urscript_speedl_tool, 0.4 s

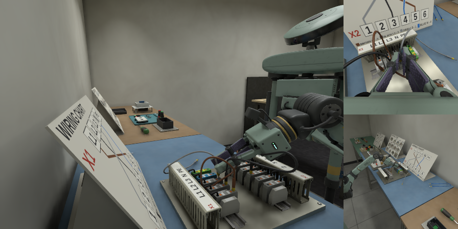R 120 209 399, -83 56 7, 9 0 100, 7. Base. Camera 307, 0 19 98, 100 2 0

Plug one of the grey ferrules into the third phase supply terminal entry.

speedl(in_tool([0.000, 0.000, 0.000, 0.00, 0.00, 0.00]), a=5)
rq_move(254)
set_base([0.000, 0.000, 0.000])
